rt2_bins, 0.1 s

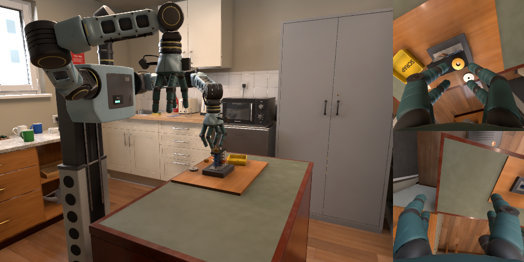R 481 -339 1200, 0 0 -100, 0 100 0, 112, tips 19 -66 131, 19 66 131, -19 66 131, -19 -66 131. L 509 65 1005, 0 0 -100, -58 -82 0, 33, tips 19 24 132, 19 -25 131, -19 -24 131, -19 25 131. Base. Camera 737 -995 1253, -27 95 -18, 96 27 -1

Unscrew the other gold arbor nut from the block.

0 128 128 128 128 128 128 0 128 128 128 128 128 128 128 128 128 128 128 128 128 128 126 128 128 128 180 128 128 128 128 128 128 128 128 128 128 128 128 128 128 128
